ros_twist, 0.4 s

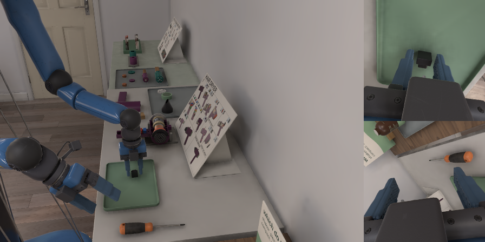R 486 -328 214, 68 13 -72, -73 21 -65, 94. L 494 30 31, 0 0 -100, -96 -28 0, 36. Base. Camera 711 -944 802, -3 87 -49, 100 4 1

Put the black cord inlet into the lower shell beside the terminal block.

right_twist: {linear: {x: 0.000, y: 0.000, z: 0.000}, angular: {x: 0.00, y: 0.00, z: 0.00}}
right_gripper: {position: 0.094}
left_twist: {linear: {x: 0.000, y: 0.000, z: 0.000}, angular: {x: 0.00, y: 0.00, z: 0.00}}
left_gripper: {position: 0.000}
cmd_vel: {linear: {x: 0.000, y: 0.000}, angular: {z: 0.000}}
